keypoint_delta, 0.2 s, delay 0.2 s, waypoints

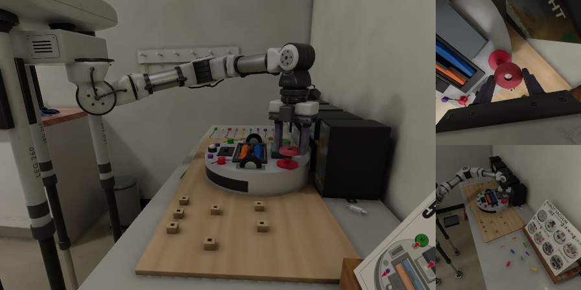R 187 197 613, 0 100 0, 75 0 -66, 57. Base. Camera 339, -1 29 96, 100 2 0

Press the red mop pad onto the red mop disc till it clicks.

R501514525503500497497500503 B500500500
